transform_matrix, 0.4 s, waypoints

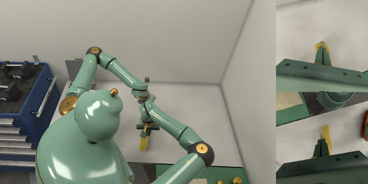R 353 87 183, 4 4 -100, -82 58 -1, 2. L 465 258 190, 38 20 -90, 45 -89 0, 2. Base. Camera 12 -391 1131, 35 58 -74, 85 -52 -1
right matrix: -0.575 -0.817 0.038 0.353 -0.816 0.576 0.042 0.087 -0.057 -0.007 -0.998 0.183; gripper: 0.002
left matrix: 0.806 0.450 0.384 0.465 0.404 -0.893 0.198 0.258 0.432 -0.004 -0.902 0.190; gripper: 0.002
base: 0.000 0.000 0.000

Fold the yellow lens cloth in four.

right matrix: -0.573 -0.819 0.030 0.379 -0.817 0.574 0.057 0.072 -0.064 0.008 -0.998 0.163; gripper: 0.000
left matrix: 0.811 0.448 0.376 0.490 0.405 -0.894 0.192 0.243 0.422 -0.003 -0.907 0.170; gripper: 0.000
